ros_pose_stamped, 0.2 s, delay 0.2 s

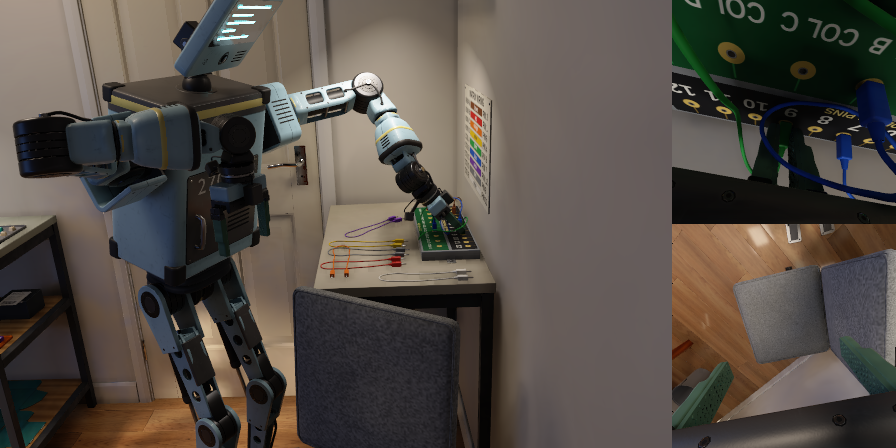R 377 -264 248, 0 0 -100, 1 100 0, 110. L 534 485 50, 58 32 -75, -48 88 0, 11. Base. Camera 1125 -1090 637, -52 80 -32, 85 52 -6
right_pose: {position: {x: 0.3769, y: -0.2639, z: 0.2480}, orientation: {x: 0.004, y: 1.000, z: 0.001, w: 0.001}}
right_gripper: {position: 0.1100}
left_pose: {position: {x: 0.5343, y: 0.4855, z: 0.0498}, orientation: {x: -0.232, y: 0.907, z: 0.089, w: 0.341}}
left_gripper: {position: 0.0107}
base: {forward: 0.0000, left: 0.0000, turn_left: 0.000}

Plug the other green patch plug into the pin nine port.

right_pose: {position: {x: 0.3769, y: -0.2640, z: 0.2468}, orientation: {x: 0.004, y: 1.000, z: 0.001, w: 0.001}}
left_pose: {position: {x: 0.5340, y: 0.4854, z: 0.0507}, orientation: {x: -0.232, y: 0.906, z: 0.089, w: 0.342}}
left_gripper: {position: 0.0217}
base: {forward: 0.0000, left: 0.0001, turn_left: 0.000}
